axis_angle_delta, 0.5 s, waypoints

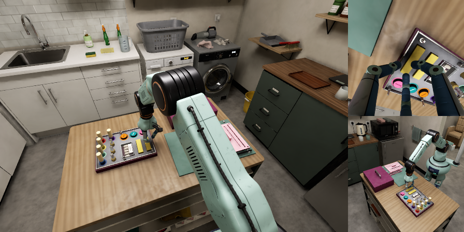R 592 -54 65, 1 3 -100, 26 96 3, 26, tips 0 -20 147, 18 10 147, -18 11 147. Base. Head -34 41. Camera 38 163 724, 62 -42 -66, -57 -82 0

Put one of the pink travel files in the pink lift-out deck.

position: -5.0 -10.2 0.8; rotation: -0.78 -0.27 -0.57 0.8; gripper: 0.0; thumb: 0.0 1.0 -0.4; index: -1.4 -0.8 -0.6; middle: 1.3 -0.7 -0.6
base: 0.0 0.0 0.0
